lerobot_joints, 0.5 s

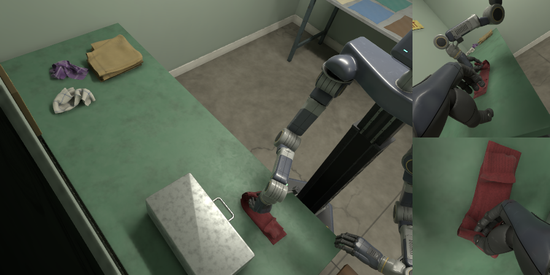R joints -14 42 -22 60 8 -108 -36, 462 -71 863, -28 -69 -67, 26 62 -74, 1, tips 15 40 123, 21 55 125, 4 56 124, -13 52 122, -28 53 109. L joints 97 26 -64 89 90 -111 -89, 331 276 922, 9 -46 -88, -18 86 -47, 45, tips 15 -17 124, 21 -77 125, 4 -77 125, -13 -77 121, -28 -79 109. Torso joints 637. Base. Camera 1059 201 2041, -39 -45 -80, -83 55 10
{"right_j1.pos": -14.2, "right_j2.pos": 41.5, "right_j3.pos": -22.2, "right_j4.pos": 60.2, "right_j5.pos": 8.2, "right_j6.pos": -108.1, "right_j7.pos": -35.5, "right_grip.pos": 1, "right_thumb_x.pos": 15.0, "right_thumb_y.pos": 39.7, "right_thumb_z.pos": 123.2, "right_index_x.pos": 21.0, "right_index_y.pos": 55.3, "right_index_z.pos": 125.2, "right_middle_x.pos": 3.7, "right_middle_y.pos": 56.2, "right_middle_z.pos": 124.3, "right_ring_x.pos": -12.9, "right_ring_y.pos": 51.8, "right_ring_z.pos": 121.7, "right_little_x.pos": -27.9, "right_little_y.pos": 53.2, "right_little_z.pos": 109.4, "left_j1.pos": 96.8, "left_j2.pos": 25.6, "left_j3.pos": -64.3, "left_j4.pos": 89.0, "left_j5.pos": 90.4, "left_j6.pos": -111.3, "left_j7.pos": -88.8, "left_grip.pos": 47, "left_thumb_x.pos": 14.9, "left_thumb_y.pos": -16.7, "left_thumb_z.pos": 124.1, "left_index_x.pos": 20.9, "left_index_y.pos": -77.2, "left_index_z.pos": 125.4, "left_middle_x.pos": 3.9, "left_middle_y.pos": -76.9, "left_middle_z.pos": 125.1, "left_ring_x.pos": -12.9, "left_ring_y.pos": -77.3, "left_ring_z.pos": 121.3, "left_little_x.pos": -27.8, "left_little_y.pos": -79.4, "left_little_z.pos": 109.4, "t1.pos": 636.7, "forward.pos": 0.0, "left.pos": 0.0, "turn_left.pos": 0.0}

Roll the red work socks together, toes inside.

{"right_j1.pos": -18.0, "right_j2.pos": 44.1, "right_j3.pos": -23.8, "right_j4.pos": 55.1, "right_j5.pos": 9.1, "right_j6.pos": -105.3, "right_j7.pos": -38.5, "right_grip.pos": 0, "right_thumb_x.pos": 16.4, "right_thumb_y.pos": 50.2, "right_thumb_z.pos": 119.4, "right_index_x.pos": 20.6, "right_index_y.pos": 48.2, "right_index_z.pos": 122.7, "right_middle_x.pos": 3.9, "right_middle_y.pos": 54.3, "right_middle_z.pos": 123.6, "right_ring_x.pos": -12.9, "right_ring_y.pos": 52.2, "right_ring_z.pos": 121.6, "right_little_x.pos": -27.7, "right_little_y.pos": 53.8, "right_little_z.pos": 109.4, "left_j1.pos": 96.9, "left_j2.pos": 25.6, "left_j3.pos": -64.3, "left_j4.pos": 89.1, "left_j5.pos": 90.4, "left_j6.pos": -111.3, "left_j7.pos": -88.7, "left_grip.pos": 47, "left_thumb_x.pos": 15.0, "left_thumb_y.pos": -16.4, "left_thumb_z.pos": 124.1, "left_index_x.pos": 20.9, "left_index_y.pos": -77.1, "left_index_z.pos": 125.4, "left_middle_x.pos": 3.9, "left_middle_y.pos": -77.1, "left_middle_z.pos": 125.1, "left_ring_x.pos": -12.8, "left_ring_y.pos": -77.4, "left_ring_z.pos": 121.3, "left_little_x.pos": -27.7, "left_little_y.pos": -79.5, "left_little_z.pos": 109.4, "t1.pos": 636.7, "forward.pos": 0.0, "left.pos": 0.0, "turn_left.pos": 0.0}
